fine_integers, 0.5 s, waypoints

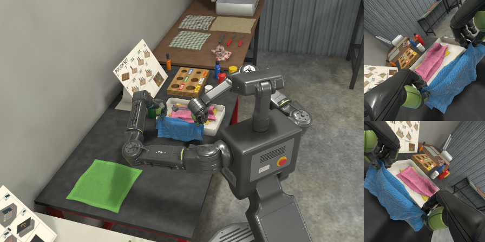R 417 77 115, 4 -3 -100, 84 -54 5, 2, tips 9 42 122, 18 58 125, 4 61 126, -13 55 122, -27 55 109. L 555 210 117, 4 -4 -100, -52 85 -6, 0, tips 20 -44 122, 22 -61 126, 4 -57 124, -13 -54 122, -28 -56 109. Base. Camera -808 693 1206, 72 -32 -61, -44 -89 -6
41655,7698,11508,27120,14898,333,221,939,4218,12245,1844,5805,12492,364,6074,12550,-1252,5503,12223,-2749,5492,10917,55506,20995,11735,-8390,29961,-776,0,1966,-4426,12194,2151,-6056,12566,405,-5721,12394,-1252,-5416,12177,-2761,-5601,10940,0,0,0

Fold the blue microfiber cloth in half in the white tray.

41430,7773,11607,27100,14865,349,0,1940,7216,10672,1951,3979,11722,418,4979,12051,-1209,5281,12145,-2741,5488,10918,55282,21082,11849,-8381,29938,-826,0,1708,-5604,11694,2072,-4859,12160,425,-5550,12279,-1253,-5409,12178,-2755,-5597,10941,2347,-2223,-137
